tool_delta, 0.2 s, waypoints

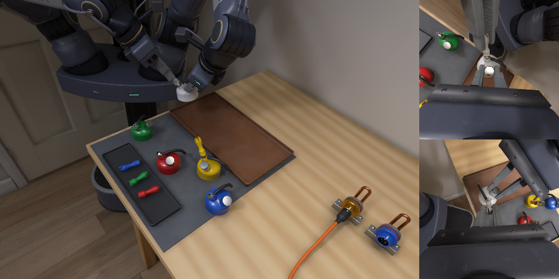R -79 377 617, 59 80 12, 35 -11 -93, 14. L -19 402 614, -38 81 45, 40 -30 87, 21. Camera 545, 6 70 71, 100 -8 0

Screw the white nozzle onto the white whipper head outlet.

R501500501500498551486 L501500500500500500479
